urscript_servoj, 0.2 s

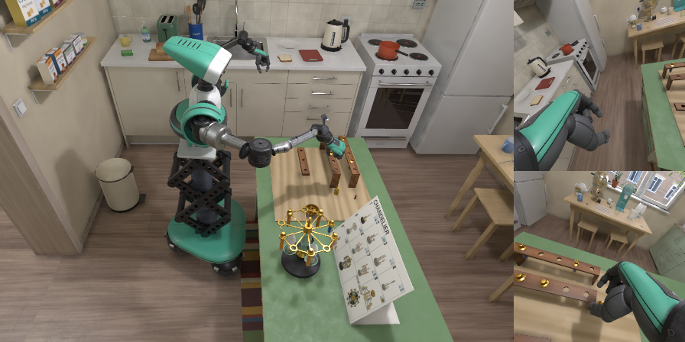R joints 96 41 -94 80 70 -54 63, 660 -162 217, 4 28 -96, 98 -19 -2, 19, tips 15 23 125, 15 71 125, 6 44 74, -10 41 66, -22 39 59. L joints 122 113 -78 134 87 -90 54, 327 405 381, 13 -22 -97, -87 -50 0, 16, tips 15 -25 124, 15 -69 126, 6 -43 74, -10 -40 66, -22 -39 59. Torso joints 291. Base. Camera 193 -1431 1278, 5 73 -68, 100 -3 4
servoj([1.6717, 0.7163, -1.6331, 1.3880, 1.2153, -0.9451, 1.0921]) # right
rq_move(205) # right
set_thumb([0.015, 0.023, 0.125]) # right
set_index([0.015, 0.071, 0.125]) # right
set_middle([0.006, 0.044, 0.074]) # right
set_ring([-0.010, 0.041, 0.066]) # right
set_little([-0.022, 0.039, 0.059]) # right
servoj([2.1210, 1.9803, -1.3643, 2.3468, 1.5256, -1.5665, 0.9458]) # left
rq_move(213) # left
set_thumb([0.015, -0.025, 0.124]) # left
set_index([0.015, -0.069, 0.126]) # left
set_middle([0.006, -0.043, 0.074]) # left
set_ring([-0.010, -0.040, 0.066]) # left
set_little([-0.022, -0.039, 0.059]) # left
set_torso([0.291])
set_base([0.000, 0.000, 0.0000])

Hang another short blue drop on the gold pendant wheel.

servoj([1.6403, 0.5820, -1.6314, 1.2891, 1.2140, -0.8963, 1.1048]) # right
rq_move(206) # right
set_thumb([0.015, 0.024, 0.125]) # right
set_little([-0.021, 0.039, 0.059]) # right
servoj([2.1216, 1.9785, -1.3626, 2.3447, 1.5273, -1.5688, 0.9456]) # left
rq_move(212) # left
set_index([0.015, -0.069, 0.125]) # left
set_middle([0.006, -0.043, 0.075]) # left
set_little([-0.021, -0.040, 0.059]) # left
set_torso([0.290])
